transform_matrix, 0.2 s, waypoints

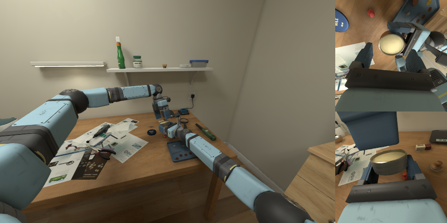R 677 381 126, 26 96 -8, 96 -26 0, 66. L 682 400 188, -10 -33 -94, -24 -91 34, 82. Camera 147 47 508, 79 47 -40, 51 -86 0
right matrix: 0.025 0.965 0.262 0.677 0.081 -0.263 0.961 0.381 0.996 -0.003 -0.084 0.126; gripper: 0.066
left matrix: 0.966 -0.241 -0.095 0.682 -0.259 -0.910 -0.325 0.400 -0.009 0.339 -0.941 0.188; gripper: 0.082

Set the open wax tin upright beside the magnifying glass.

right matrix: 0.025 0.965 0.263 0.676 0.080 -0.264 0.961 0.382 0.996 -0.003 -0.084 0.126; gripper: 0.056
left matrix: 0.966 -0.242 -0.091 0.680 -0.259 -0.907 -0.332 0.395 -0.002 0.345 -0.939 0.172
